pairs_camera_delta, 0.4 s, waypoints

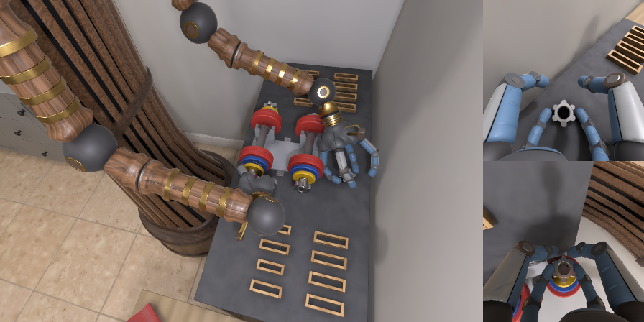R 22 79 842, -10 -13 99, -37 -91 -16, 44, tips 0 -27 177, 26 0 176, 4 37 179, -36 -3 179. L 357 45 860, 41 89 17, -45 37 -81, 83, tips 0 52 179, 52 0 179, 0 -51 179, -52 0 179. Base. Camera 1621, -9 -54 -84

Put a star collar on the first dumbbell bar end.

R: position x=-1 y=+0 z=-1 rotation rx=+0.0 ry=+0.1 rz=+0.1 grip=+8 thumb thumb_x=+0 thumb_y=-14 thumb_z=+2 index index_x=+15 index_y=+0 index_z=+3 middle middle_x=-4 middle_y=+4 middle_z=-2 ring ring_x=-5 ring_y=+3 ring_z=-2 | L: position x=-2 y=+0 z=+5 grip=-16 thumb thumb_x=+0 thumb_y=-11 thumb_z=+0 index index_x=-10 index_y=+0 index_z=+0 middle middle_x=+0 middle_y=+10 middle_z=+0 ring ring_x=+9 ring_y=+0 ring_z=+0 | base forward=+0 left=+0 turn_left=+0.0
